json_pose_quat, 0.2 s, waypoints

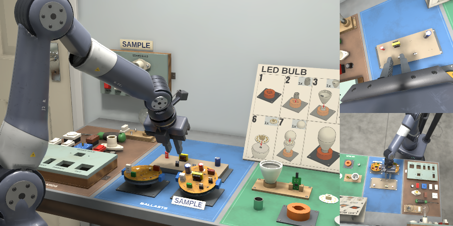R 530 -60 74, 51 16 -84, 28 -96 -2, 22. Camera -450 -854 561, 74 61 -29, 63 -77 -1
{"arm": {"position": [0.530, -0.060, 0.074], "rotation": [0.048, -0.950, -0.133, -0.277], "gripper": 0.022}}

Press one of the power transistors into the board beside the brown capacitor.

{"arm": {"position": [0.541, -0.063, 0.048], "rotation": [0.044, -0.950, -0.134, -0.278]}}
